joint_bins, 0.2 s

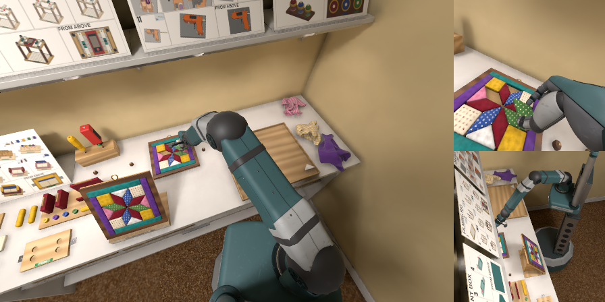R joints -45 61 83 -4 29, 524 512 80, -12 29 -95, 92 39 0, 17, tips 15 25 124, 15 69 125, 7 44 67. Torso joints 724. Base. Head 9 56. Camera 10 184 864, 55 9 -83, 15 -99 0

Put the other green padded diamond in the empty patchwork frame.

119 142 97 146 127 5 128 128 128 128 128 128 128 128 128 128 128 128 128 128 128
